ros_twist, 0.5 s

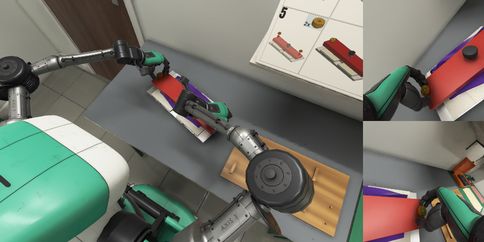R 534 -110 66, -1 0 -100, 71 -71 0, 33, tips 15 23 125, 24 70 126, 6 71 125, -10 40 62, -21 39 58. L 616 197 68, 0 0 -100, -93 36 0, 32, tips 15 -23 124, 24 -69 125, 7 -70 125, -10 -41 59, -21 -40 54. Base. Camera 205 -245 783, 33 31 -89, 52 -85 -10

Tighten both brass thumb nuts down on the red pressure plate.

right_twist: {linear: {x: -0.001, y: 0.002, z: 0.002}, angular: {x: 0.02, y: 0.01, z: 1.89}}
right_gripper: {position: 0.033}
right_thumb: {thumb_x: 0.000, thumb_y: 0.000, thumb_z: 0.000}
right_index: {index_x: 0.000, index_y: 0.000, index_z: 0.000}
right_middle: {middle_x: 0.000, middle_y: 0.000, middle_z: 0.000}
right_ring: {ring_x: 0.000, ring_y: 0.000, ring_z: 0.005}
right_little: {little_x: -0.001, little_y: 0.000, little_z: 0.002}
left_twist: {linear: {x: 0.004, y: 0.001, z: 0.000}, angular: {x: 0.00, y: 0.01, z: 1.91}}
left_gripper: {position: 0.032}
left_thumb: {thumb_x: 0.000, thumb_y: 0.000, thumb_z: 0.000}
left_index: {index_x: 0.000, index_y: -0.002, index_z: 0.000}
left_middle: {middle_x: 0.000, middle_y: 0.000, middle_z: 0.000}
left_ring: {ring_x: 0.000, ring_y: 0.001, ring_z: 0.010}
left_little: {little_x: -0.001, little_y: 0.000, little_z: 0.009}
cmd_vel: {linear: {x: 0.000, y: 0.000}, angular: {z: 0.000}}
